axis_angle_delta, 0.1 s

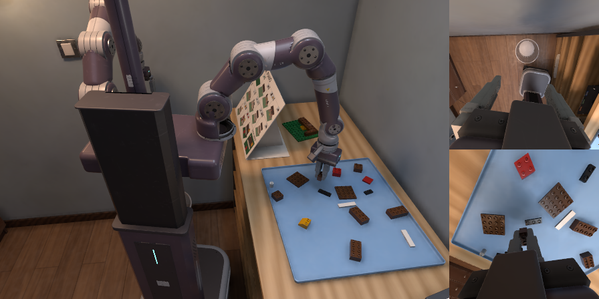R 106 -560 85, -1 0 -100, -47 -88 0, 14. L 477 226 196, 0 0 -100, 0 -100 0, 94. Base. Camera -787 -348 886, 78 12 -62, 13 -99 -4

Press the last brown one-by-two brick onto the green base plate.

right position: 4.2 0.2 0.1; rotation: 0.03 -0.06 1.00 7.0; gripper: 0.0
left position: 0.0 0.0 0.0; rotation: -0.80 0.60 0.01 0.1
base: 0.0 0.0 0.0
